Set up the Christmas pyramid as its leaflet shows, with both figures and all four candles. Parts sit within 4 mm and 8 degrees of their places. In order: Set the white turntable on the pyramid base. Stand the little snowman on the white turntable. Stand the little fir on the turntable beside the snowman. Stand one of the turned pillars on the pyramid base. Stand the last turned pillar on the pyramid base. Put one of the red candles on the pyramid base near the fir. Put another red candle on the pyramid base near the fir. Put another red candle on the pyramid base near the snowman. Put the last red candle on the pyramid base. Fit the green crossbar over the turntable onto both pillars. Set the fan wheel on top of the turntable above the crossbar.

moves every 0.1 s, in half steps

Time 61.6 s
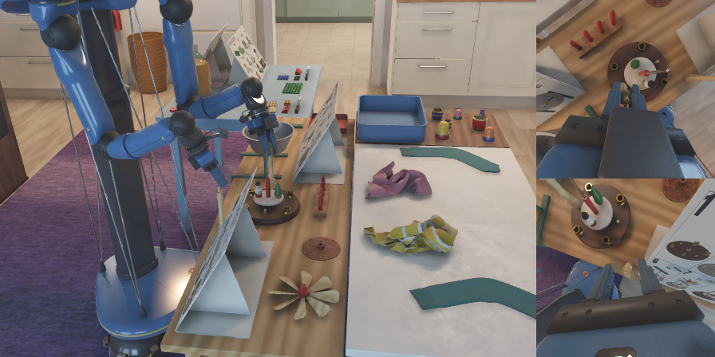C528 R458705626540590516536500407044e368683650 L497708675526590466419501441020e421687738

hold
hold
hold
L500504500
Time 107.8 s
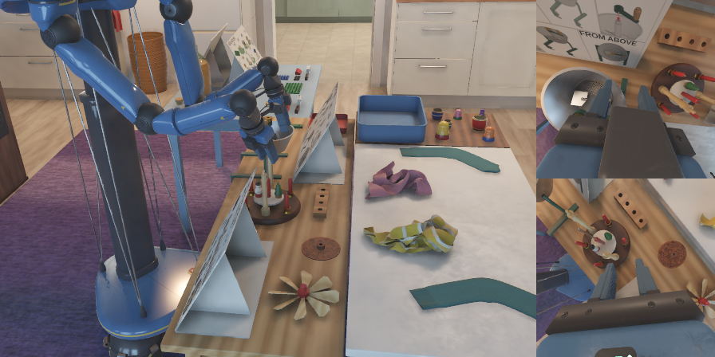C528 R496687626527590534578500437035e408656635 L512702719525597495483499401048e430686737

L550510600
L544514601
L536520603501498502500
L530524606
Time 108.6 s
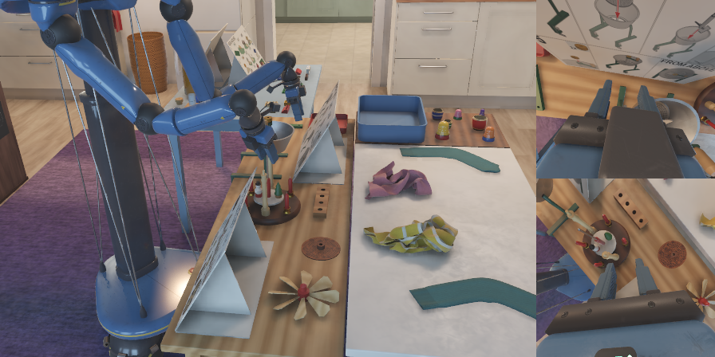C528 R496687626527590534578500437035e408656635 L526711764521598496483499401048e442684746

L496542605
L492544605501500502500
L485544604502500504500
L480544604
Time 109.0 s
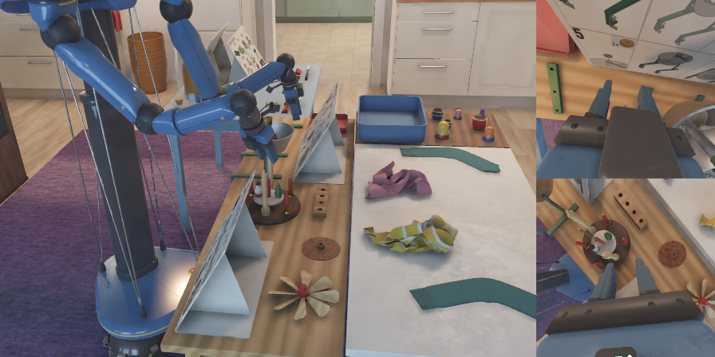C528 R496687626527590534578500437035e408656635 L524719786519598496483499401048e444682752

L478542603503500501500
L475540602504500503500
L473536603
L471532604501498502500
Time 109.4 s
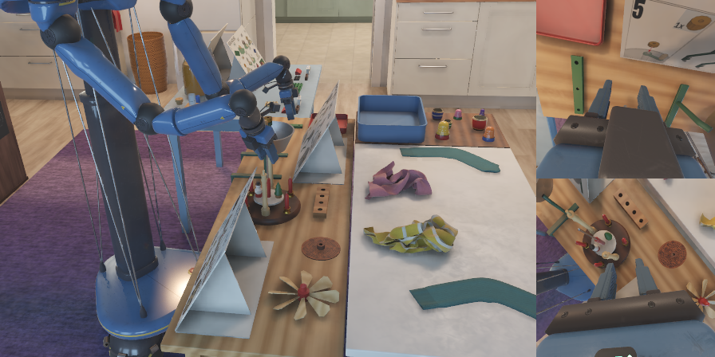C528 R496687626527590534578500437035e408656635 L518727808518598497483500402048e446680761

L472532606501498502500
L474534605502500504500
L476540595
L478548580
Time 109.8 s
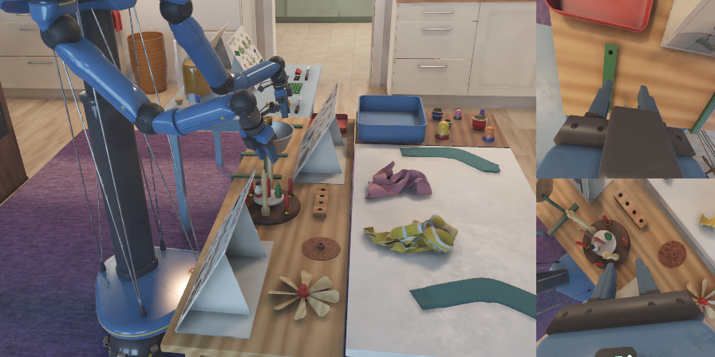C528 R496687626527590534578500437035e408656635 L513735830516599497483499401048e450674773

L484552557503500501500
L491548531504500503500
L496536513
L499518503
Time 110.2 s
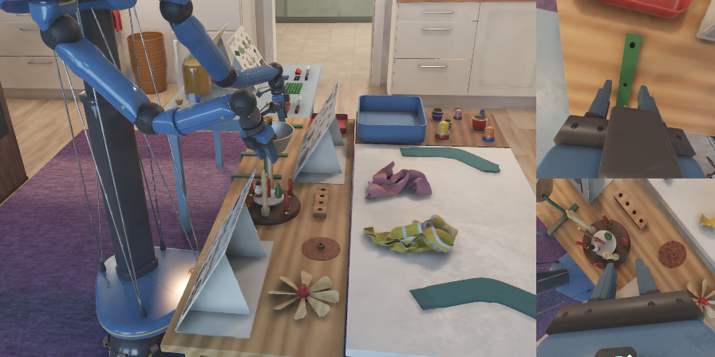C528 R496687626527590534578500437035e408656635 L510744839515599498483500401048e452670780

hold
hold
hold
L500520500
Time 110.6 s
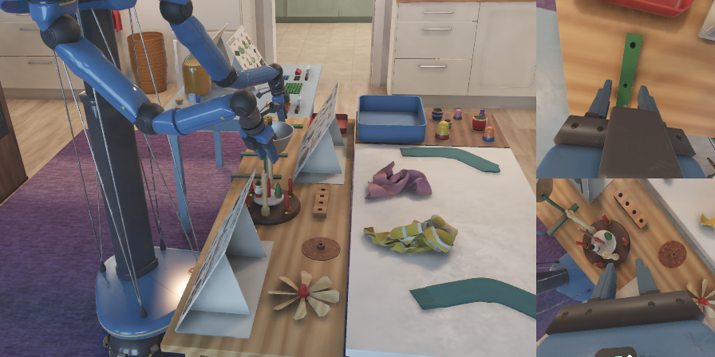C528 R496687626527590534578500437035e408656635 L510745839515599498483501401048e452670779

L500534500497500499500
L502534499
L503524501
L500514500
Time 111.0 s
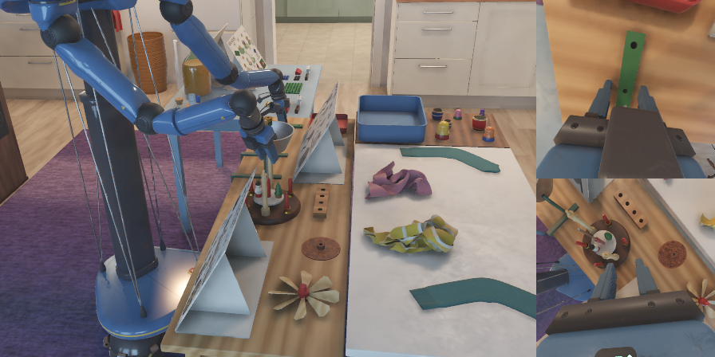C528 R496687626527590534578500437035e408656635 L510751838515599497483499401048e454668782

hold
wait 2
L500502500500500500470
hold
hold
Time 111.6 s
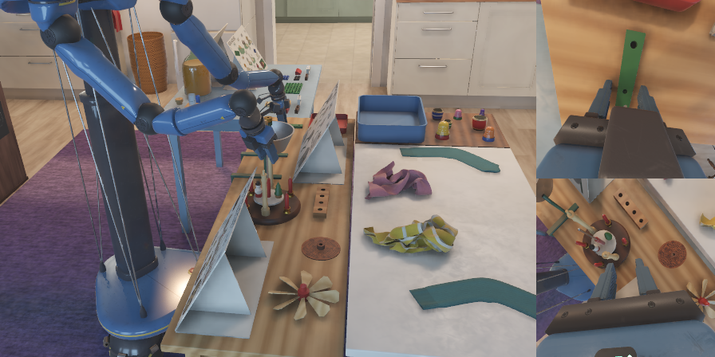C528 R496687626527590534578500437035e408656635 L510751838515599497483500401048e454668781

hold
hold
hold
L501502502500498500500
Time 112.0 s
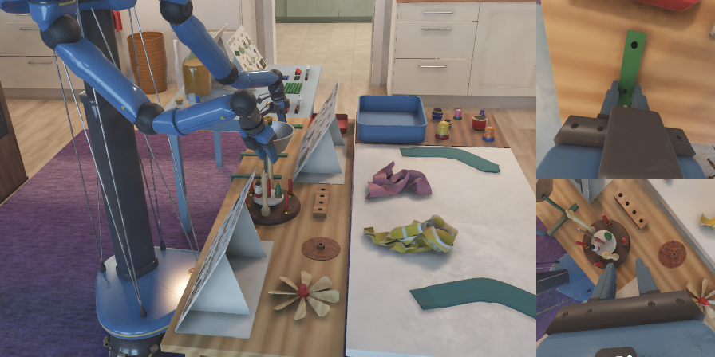C528 R496687626527590534578500437035e408656635 L510751838515599497483500401026e454668781

L501492502500494500500
L501480502500488500490
L501472502500476500500
L499464503500466500500
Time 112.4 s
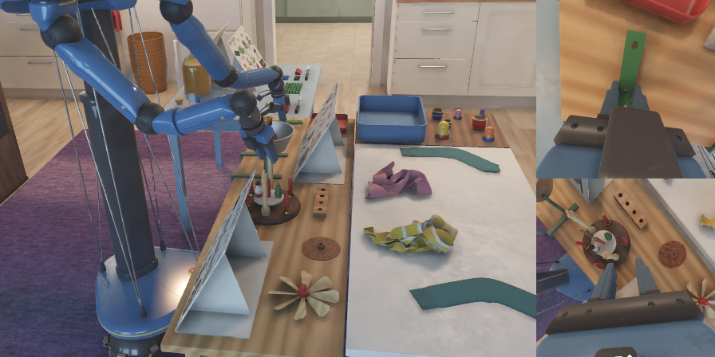C528 R496687626527590534578500437035e408656635 L510746839515599499497500400026e452670780

L499460503500462500500
L501462502500462500500
L502462504500462500500
L500462504500462500500
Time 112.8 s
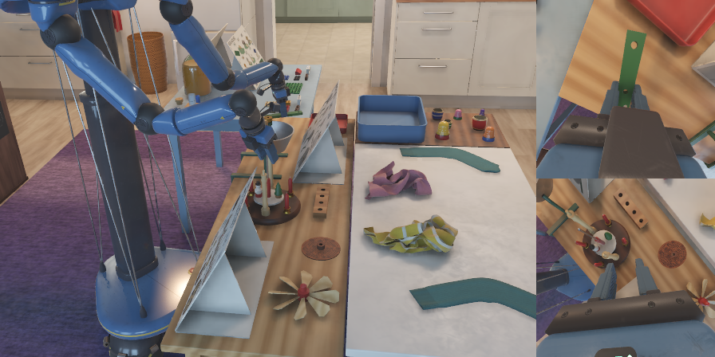C528 R496687626527590534578500437035e408656635 L510737839515599504526500403026e450673776

L501460506500462500500
L502460508500464500500
L502462508500464500500
L502462508498462501500
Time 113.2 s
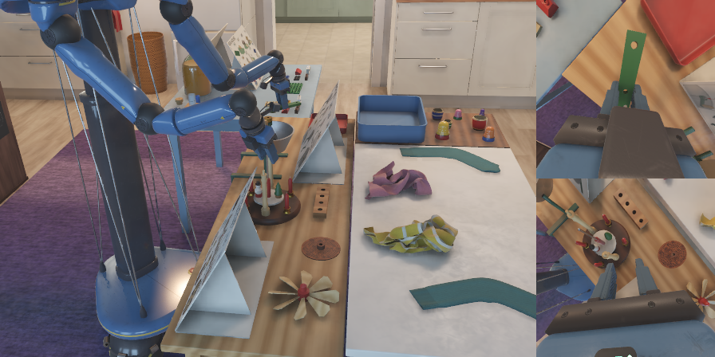C528 R496687626527590534578500437035e408656635 L511728841513599508552500415026e450673776

L501462511498462501500
L502462513501462502500
L504462512501462502500
L504462512500462500500
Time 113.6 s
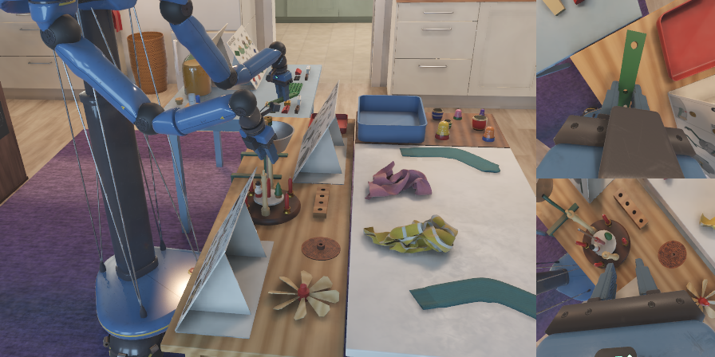C528 R496687626527590534578500437035e408656635 L511719843509599511575501434026e453671777

L504462516500464500500
L503464519500464500500
L504468521500462500500
L505468524500462500500
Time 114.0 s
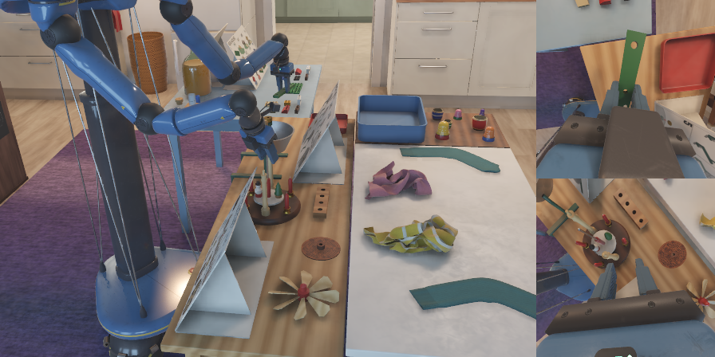C528 R496687626527590534578500437035e408656635 L512711848506599514591500458026e456668780

L505470524500462500500
L508470525500464500500
L507474523500468500500
L504482521500472500500
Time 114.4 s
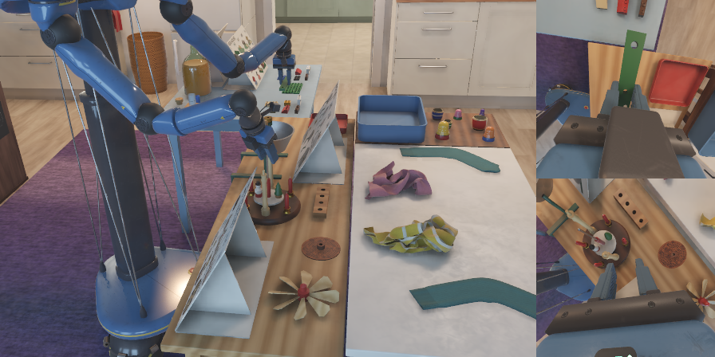C528 R496687626527590534578500437035e408656635 L513704853502599515598500483026e460663785

L504494516500478500500
L503502510502486499500
L502506504
L500504500500498500500
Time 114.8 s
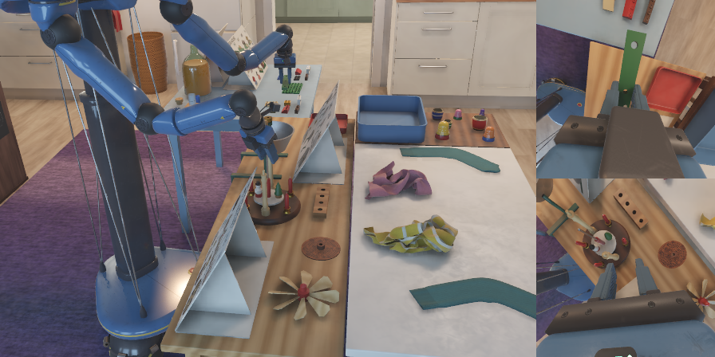C528 R496687626527590534578500437035e408656635 L514704855501599515600500492026e461661787

L500502500
hold
hold
R500492500e502488499 L500492500e501490502
R500478500e502474499 L500476500e501474502
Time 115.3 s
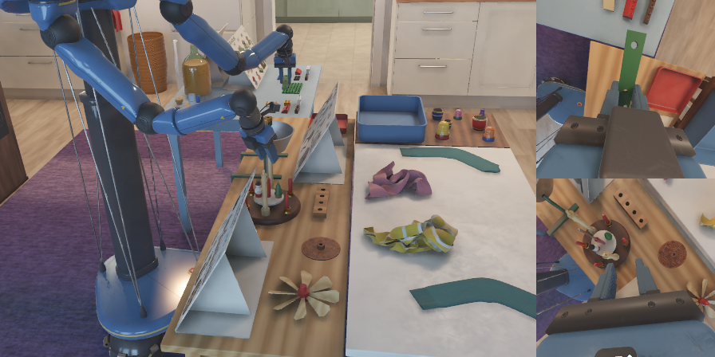C528 R496687626527590534578500437035e408656635 L514703855501599515600500492026e461660787

R500462500e502460499 L500462500e501460502
R498452501e504454498 L498452501e501454502
R498450501e504454498 L498450501e501454502
R500456500e502456499 L498456501e501456502
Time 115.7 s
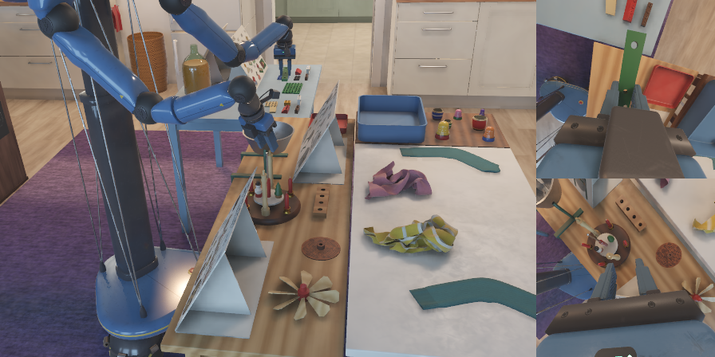C528 R496676626527590534578500437035e408646635 L514693855501599515600500492026e461651787

R500462500e502458499 L500462500e501458502
R500462500e502458499 L500462500e503458501
R499466498e502458499 L500464500e503458501
R499474498e500460500 L500472500e500460500
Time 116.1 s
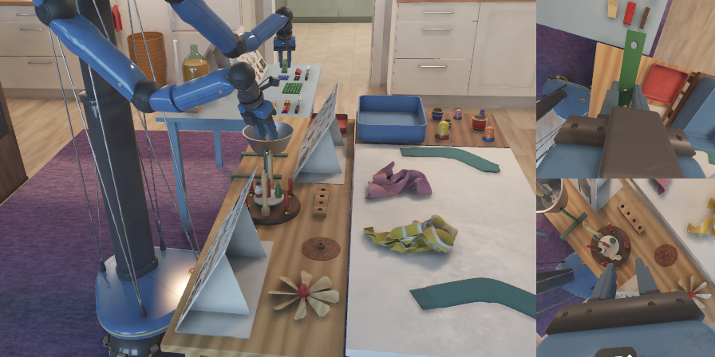C528 R496667626527590534578500437035e408637635 L514684855501599515600500492026e461642787

Re498476501 Le500476500
hold
hold
hold
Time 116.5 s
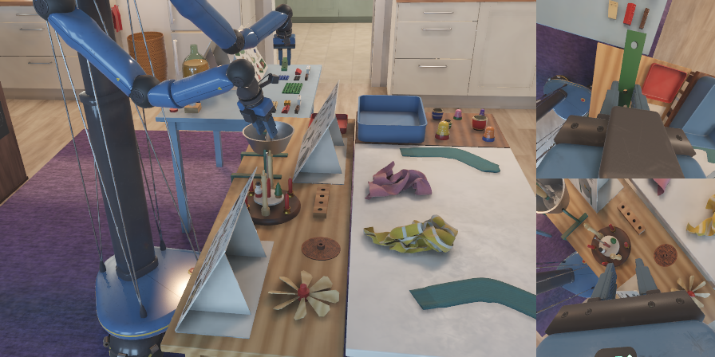C528 R496666626527590534578500437035e408635635 L514683855501599515600500492026e461639787

hold
R500500500
B502498500
B504494500
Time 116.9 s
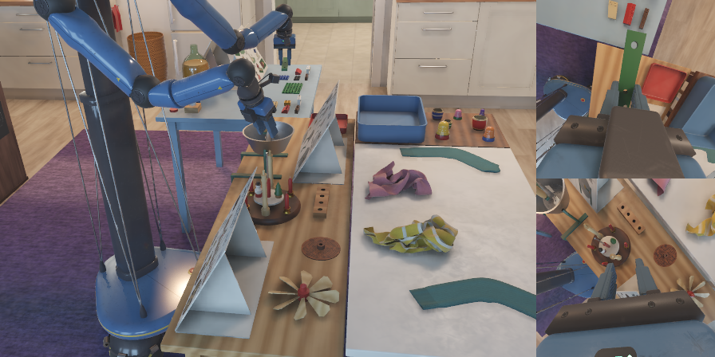C528 R496666626527590534578500437035e408635635 L514683854501599515600500492026e461639786

B508489500
B511484500
B514480499
B517476499
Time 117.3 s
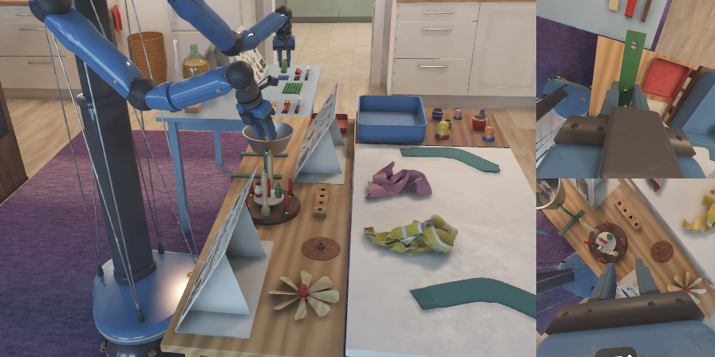C528 R495666618527590534578500437035e407635627 L513683847501599515600500492026e460639779

B520472499
B522468500
B524465499
B527462499
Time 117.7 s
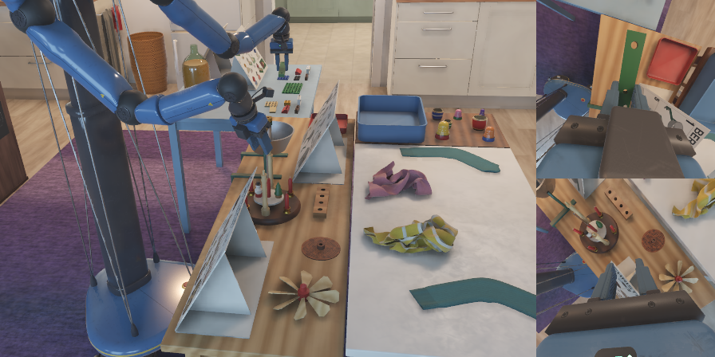C528 R491667598528590535577501437035e405635611 L510681826501599516600500492026e459637763

B529459500
B531456500
B533453499
B536449498
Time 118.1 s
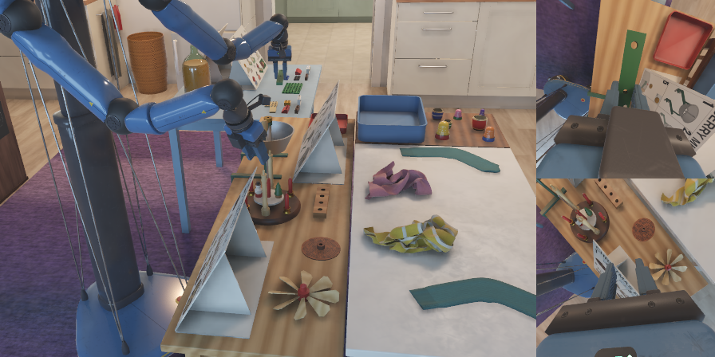C528 R489666579527590533578500437035e401635589 L508684807501599514600500492026e456637741

B538447498
B538446499
L505506509 B538445499
B539445499
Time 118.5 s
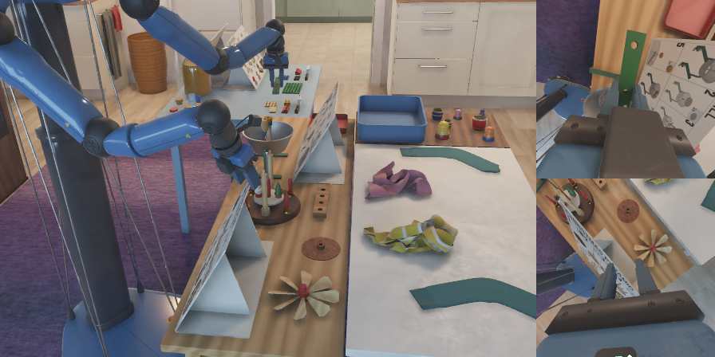C528 R483666547528590534577501436035e397635560 L503682775501599516600500491026e452637712

B539445499
B539445499
B539447500
B538445500
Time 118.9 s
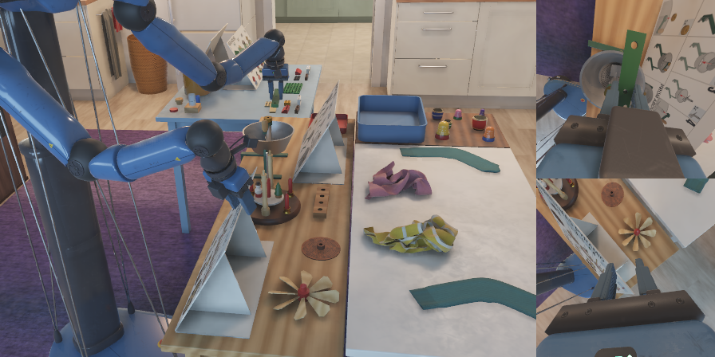C528 R481667519527590533577501436035e391636529 L502685747500599515600501491026e446639680

B537445500
B537445498
B537447498
B536451498
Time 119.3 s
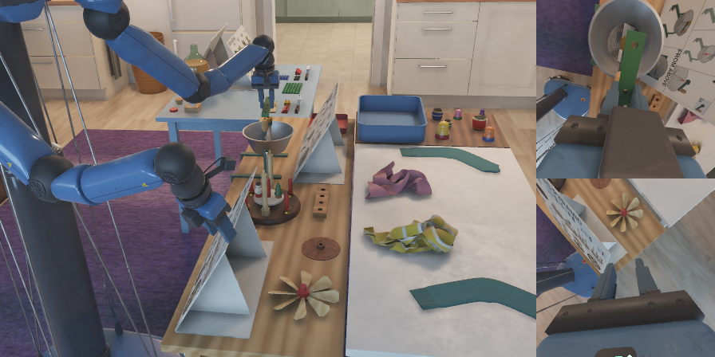C528 R472666489528590534577500436035e386634500 L494682717502599515600500490026e442639651

B534454499
B532457499
B529460500
B525462499
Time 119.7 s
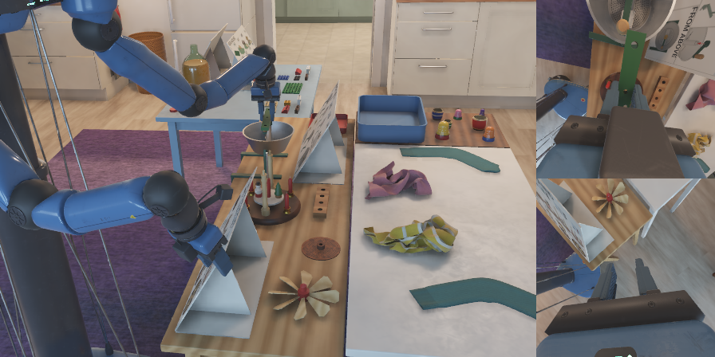C528 R471666466528590534577500436035e383634476 L493683694501599515600501490026e439639627

B523465499
B522468499
B520473500
B517477500
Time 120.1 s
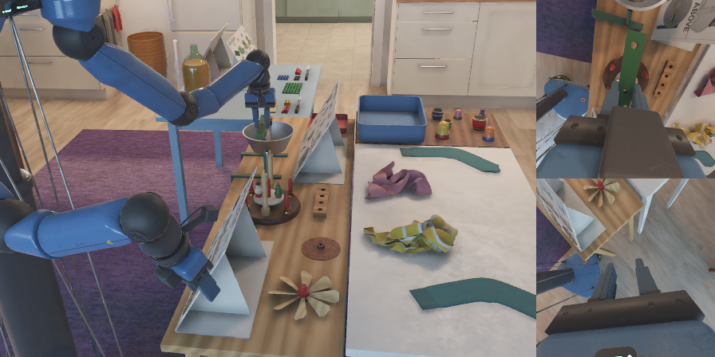C528 R467666448528590534576500436035e380634459 L490683676501599515599500490026e436639610

B513482500
B510486499
B507490499
B504494500
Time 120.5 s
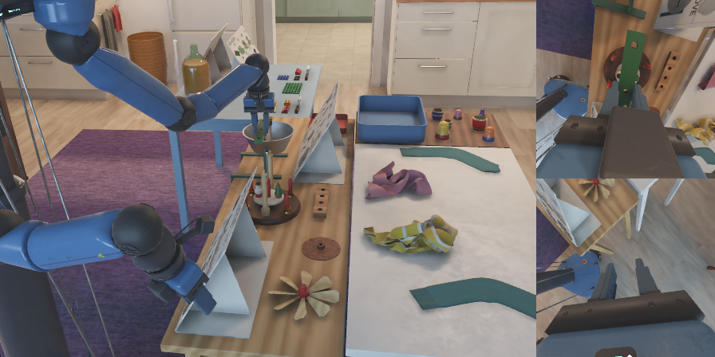C528 R466666440528590534576500435035e379634451 L489683668501599515599500490026e435639602

hold
hold
hold
hold
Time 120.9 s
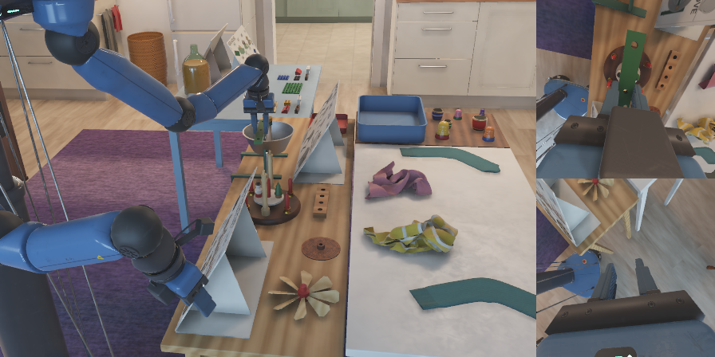C528 R466666440528590533576500436035e379634450 L489683668501599515599500490026e435639601

hold
hold
hold
hold
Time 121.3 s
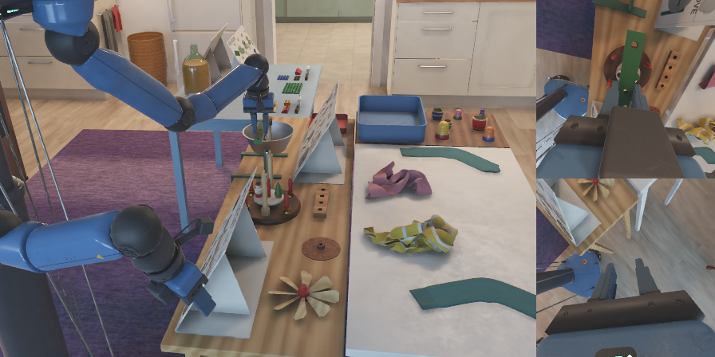C528 R466666440528590533576500436035e379634450 L489683668501599515599500490026e435639601

hold
hold
L504510491
L509520479500502500500
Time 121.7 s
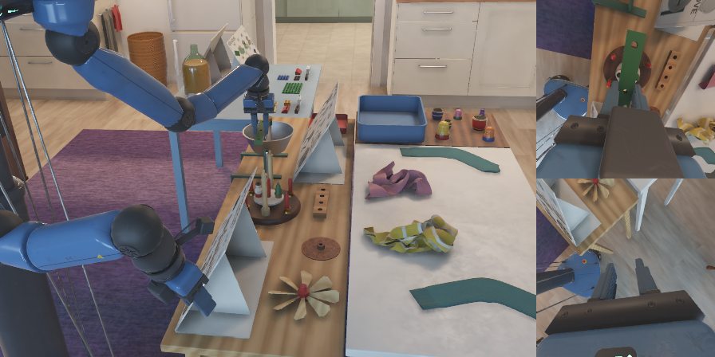C528 R466666440528590533576500436035e379634450 L489684667501599515599500490026e435639601

L515536468500506500500
L517548464500506500500
L513544473500504500500
L505530488
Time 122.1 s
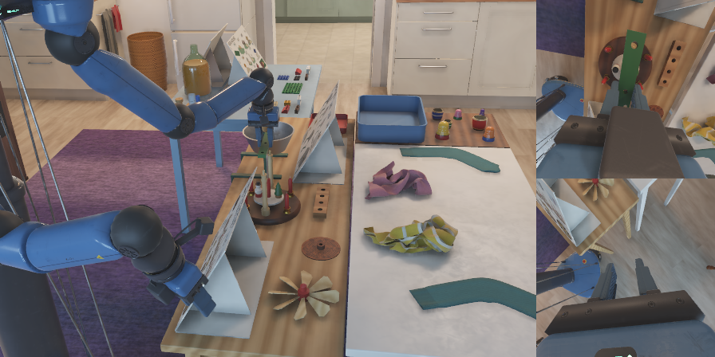C528 R466666439528590533576500435035e379634450 L493693661501599515599501486026e435642596

L501514497
hold
hold
hold
